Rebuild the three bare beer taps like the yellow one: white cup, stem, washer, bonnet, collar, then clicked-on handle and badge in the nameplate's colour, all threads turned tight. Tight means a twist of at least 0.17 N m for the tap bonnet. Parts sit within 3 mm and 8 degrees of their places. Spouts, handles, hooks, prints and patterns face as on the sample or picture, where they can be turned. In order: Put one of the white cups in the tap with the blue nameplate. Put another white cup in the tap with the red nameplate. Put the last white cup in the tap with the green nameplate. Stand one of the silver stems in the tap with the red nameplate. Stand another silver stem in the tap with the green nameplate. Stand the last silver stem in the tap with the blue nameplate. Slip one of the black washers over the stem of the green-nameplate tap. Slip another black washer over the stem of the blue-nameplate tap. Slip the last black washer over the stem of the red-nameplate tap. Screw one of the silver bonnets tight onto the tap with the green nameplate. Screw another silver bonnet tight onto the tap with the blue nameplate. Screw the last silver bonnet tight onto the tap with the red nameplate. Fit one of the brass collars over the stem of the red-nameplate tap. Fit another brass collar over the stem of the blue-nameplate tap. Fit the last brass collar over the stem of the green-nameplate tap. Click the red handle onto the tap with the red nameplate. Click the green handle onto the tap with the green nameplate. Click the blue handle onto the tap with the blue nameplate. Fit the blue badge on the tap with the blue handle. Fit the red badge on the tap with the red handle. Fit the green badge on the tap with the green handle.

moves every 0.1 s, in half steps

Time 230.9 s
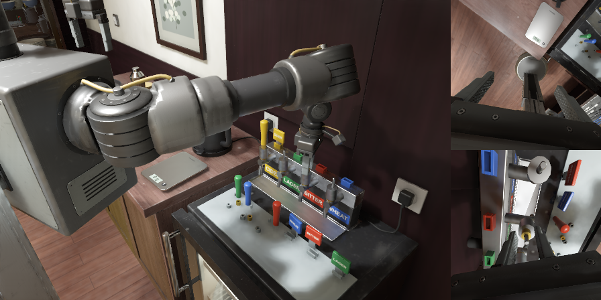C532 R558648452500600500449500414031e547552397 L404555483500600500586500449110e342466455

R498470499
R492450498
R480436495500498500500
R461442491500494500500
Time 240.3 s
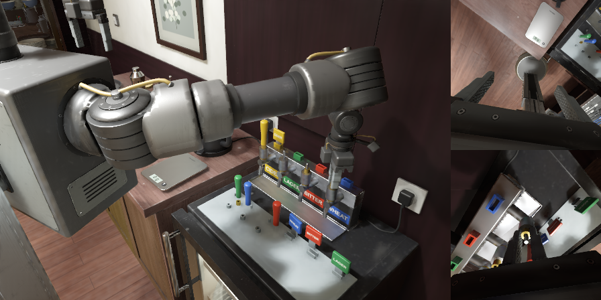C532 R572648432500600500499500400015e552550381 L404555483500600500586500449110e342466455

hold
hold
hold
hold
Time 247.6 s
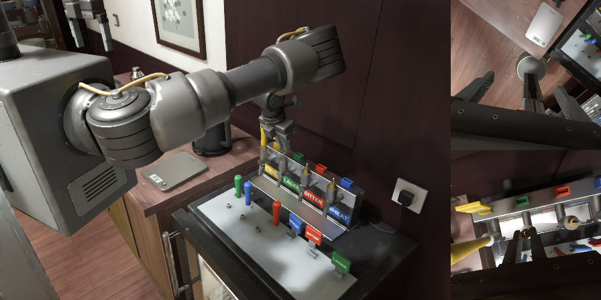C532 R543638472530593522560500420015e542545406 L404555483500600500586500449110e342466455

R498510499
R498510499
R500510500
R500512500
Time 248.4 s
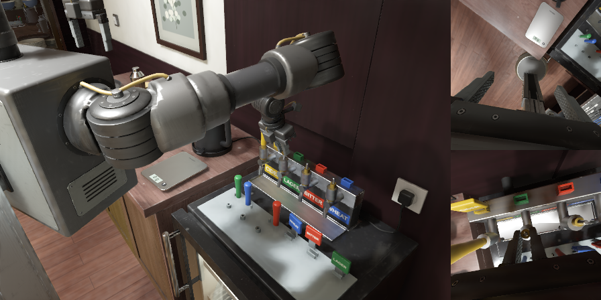C532 R543643472530593522560500420015e542548407 L404555483500600500586500449110e342466455

R500510500
R500510500
R498510499
R498510499
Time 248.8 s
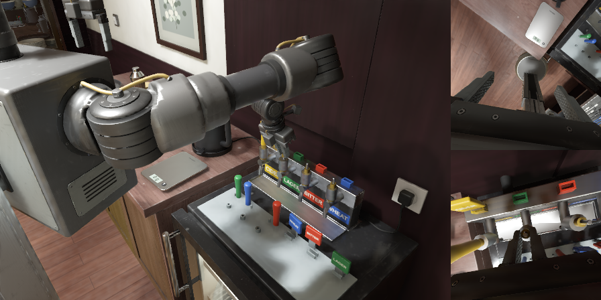C532 R543645472530593522560500420015e542550407 L404555483500600500586500449110e342466455

R500510500
R500510500
R500510500
R500508500
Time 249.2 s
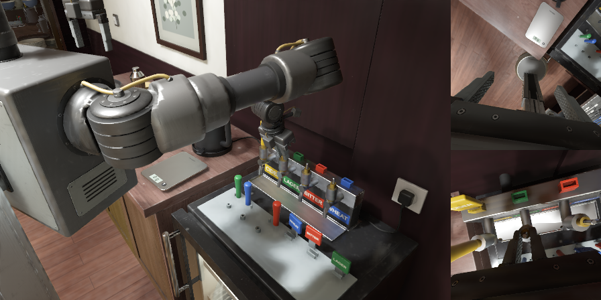C532 R543647472530593522560500420015e542551408 L404555483500600500586500449110e342466455

hold
hold
hold
R500500500
hold
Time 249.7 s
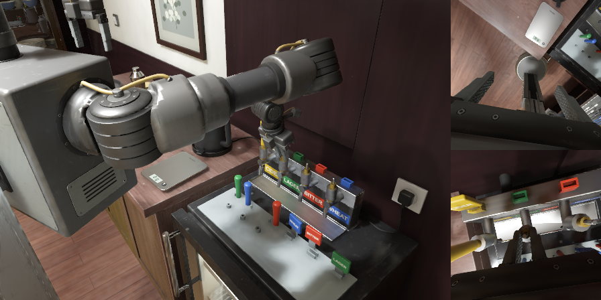C532 R543647472530593522560500420015e542552408 L404555483500600500586500449110e342466455

hold
hold
R500500500500500500525
hold
hold
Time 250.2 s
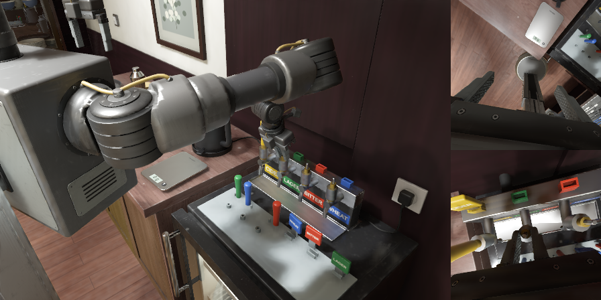C532 R543647472530593522560500420027e542552408 L404555483500600500586500449110e342466455

hold
hold
R500500500
R500498500
R500480500
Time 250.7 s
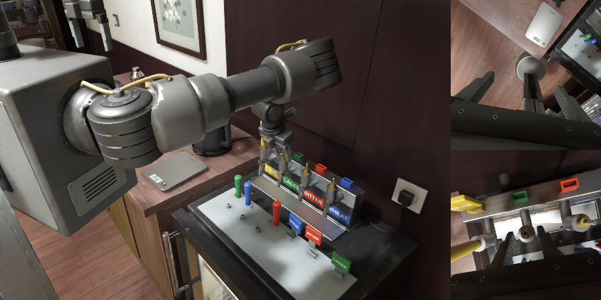C532 R543647472530593522560500420040e542552408 L404555483500600500586500449110e342466455

R499456497
R496436484499504502500
R491432467497510505500
R485456445494520510500
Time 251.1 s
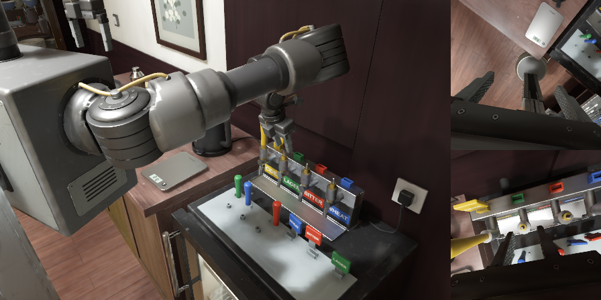C532 R542635467529594520556501417040e543544404 L404555483500600500586500449110e342466455

R481490425491532516500
R477534408488546525500e517516471
R474566404485558533500e520534465
R474590409489560535500
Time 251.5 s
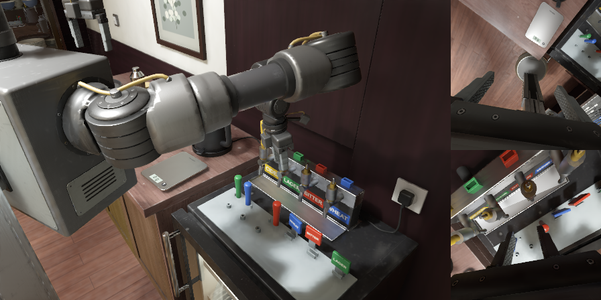C532 R537643449515599504524501403040e547546397 L404555483500600500586500449110e342466455

R475598419493556533500
R480584438498540524500
R488564465499522513500
R493536484
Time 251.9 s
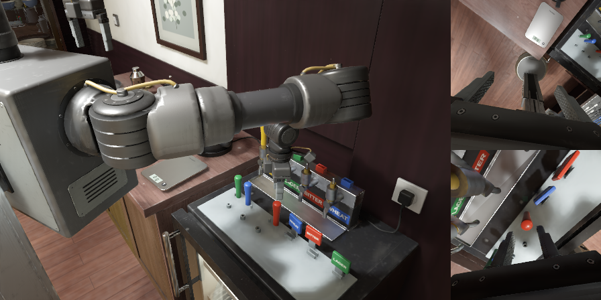C532 R533659438500600500499500400040e550559388 L404555483500600500586500449110e342467455

R498512496499502502500
hold
hold
R500522500
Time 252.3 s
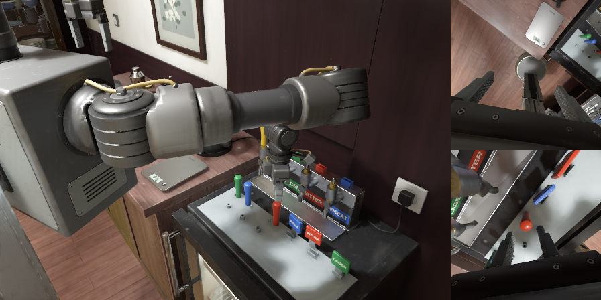C532 R533660438500600500499500400040e551560388 L404555483500600500586500449110e342467455

R500542500
R501550498
R501544503
R499536502
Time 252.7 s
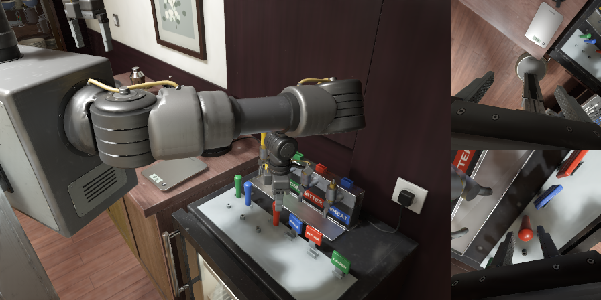C532 R533670438500600500499500400040e550566390 L404555483500600500586500449110e342467455

R499530502
R501522498
R500514500
R500508500
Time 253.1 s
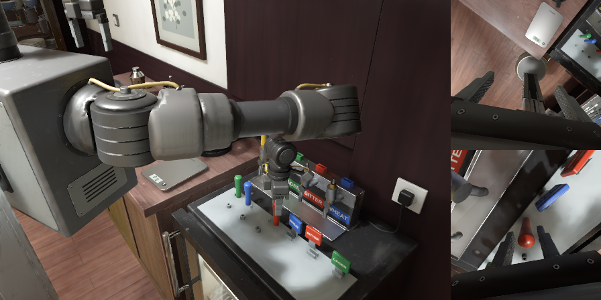C532 R533674438500600500499500400040e549569391 L404555483500600500586500449110e342467455

Re499498502
hold
hold
R498500499500500500476
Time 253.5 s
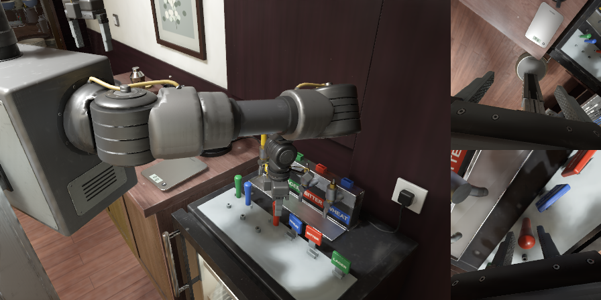C532 R533674438500600500499500400040e549569391 L404555483500600500586500449110e342466455

hold
hold
hold
hold
hold
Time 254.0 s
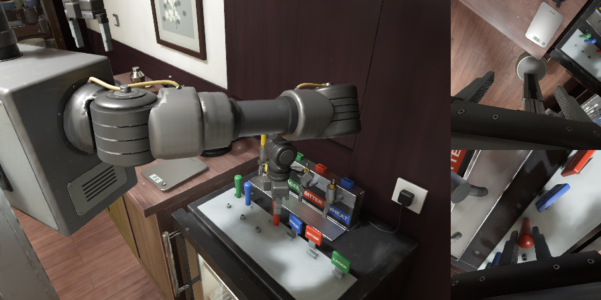C532 R533674438500600500499500400025e549569391 L404555483500600500586500449110e342466455

R500496500
R502476501
R505450503
R514420508
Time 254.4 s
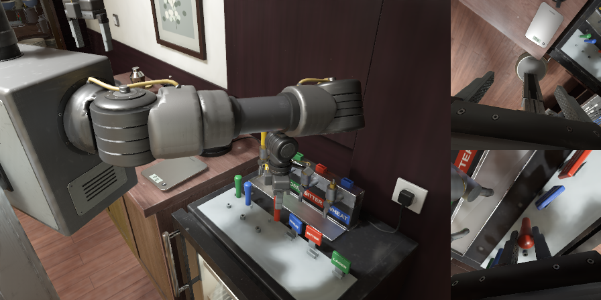C532 R534667438500600500499500400025e549566390 L404555483500600500586500449110e342466455

R523396513e509432489 Le500502500
R528382516e506424490
R531378518e501426491
R533378519e497422494 Le501500498
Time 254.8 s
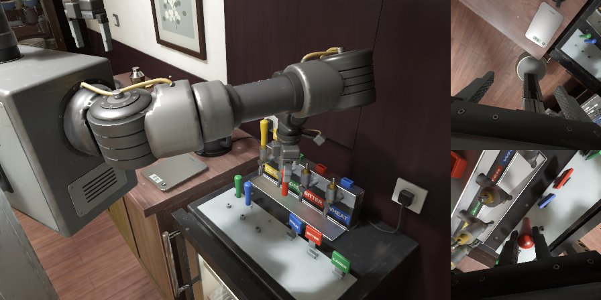C532 R540643442500600501499501400025e551551387 L404555483500600500586500449110e342467455

R535378520e491414499
R540388523e486420508
R543408525e480428514
R552440530e480450523
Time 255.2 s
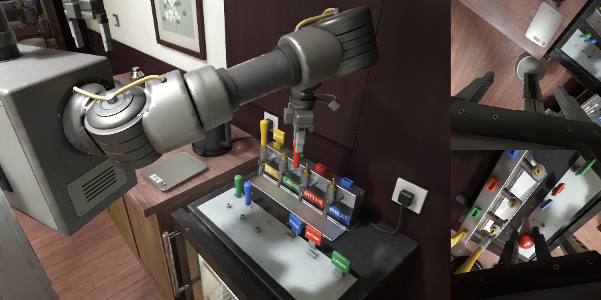C532 R549621447500600500499500400025e548535388 L404555483500600500586500449110e342466455

R557470533
R547502527
R533518519
R518516508
